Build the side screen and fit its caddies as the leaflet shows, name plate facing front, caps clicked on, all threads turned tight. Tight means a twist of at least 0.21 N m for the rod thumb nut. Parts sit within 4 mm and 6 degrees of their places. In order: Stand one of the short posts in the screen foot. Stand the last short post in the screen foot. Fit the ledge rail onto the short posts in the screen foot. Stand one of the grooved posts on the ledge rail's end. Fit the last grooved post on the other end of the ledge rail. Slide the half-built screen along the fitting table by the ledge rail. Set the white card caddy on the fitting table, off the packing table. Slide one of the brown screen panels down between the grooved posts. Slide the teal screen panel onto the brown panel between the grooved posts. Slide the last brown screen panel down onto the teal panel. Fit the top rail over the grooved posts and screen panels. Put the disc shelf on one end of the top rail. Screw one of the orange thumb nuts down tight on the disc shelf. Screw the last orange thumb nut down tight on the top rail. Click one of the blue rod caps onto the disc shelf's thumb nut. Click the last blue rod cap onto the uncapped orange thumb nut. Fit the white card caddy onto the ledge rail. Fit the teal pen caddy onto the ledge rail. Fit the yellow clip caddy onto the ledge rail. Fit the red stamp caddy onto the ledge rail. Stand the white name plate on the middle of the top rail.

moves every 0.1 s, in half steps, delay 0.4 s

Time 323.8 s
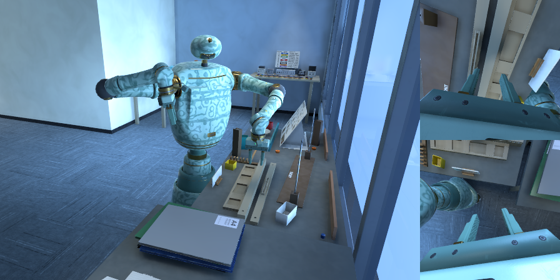C520 R463591556520598501506500400052e385558572 L562650573500600500405500532046e594573633

L501560502
L500550500
L500542500
L500528500
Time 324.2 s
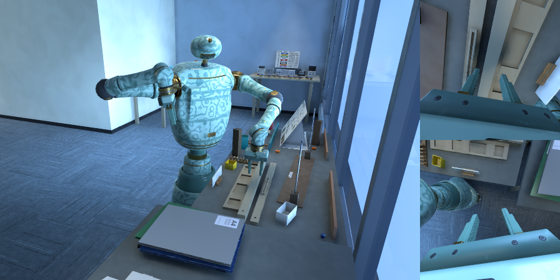C520 R463591556520598501506500400052e385558572 L563666572499600500405499532046e590584633

L500518500
L500508500
hold
hold
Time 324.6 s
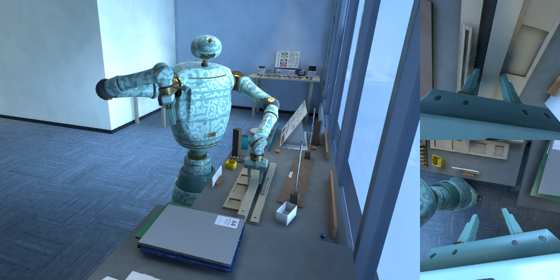C520 R463591556520598501506500400052e385558572 L563677572499600500405499532046e587590633

hold
L501498502500500500460
L501498502500500500460
L500500500500500500467
